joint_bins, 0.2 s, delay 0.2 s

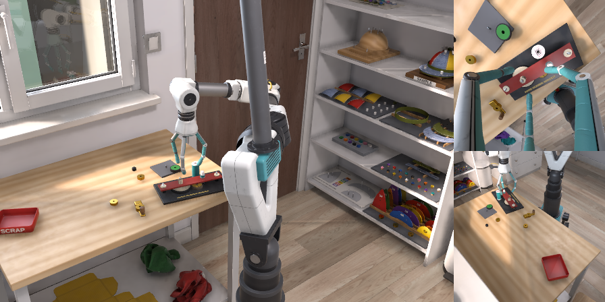R joints 81 71 -64 123 -91 101 65, 415 -274 884, 3 -2 -100, -97 25 -4, 77, tips 0 -45 199, 39 23 199, -39 23 199. Torso joints 249. Base. Camera -387 1154 1854, 36 -80 -49, -91 -41 1

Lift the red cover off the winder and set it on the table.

124 129 127 130 123 124 134 114 128 128 128 128 128 128 128 128 128 128 128 128 128
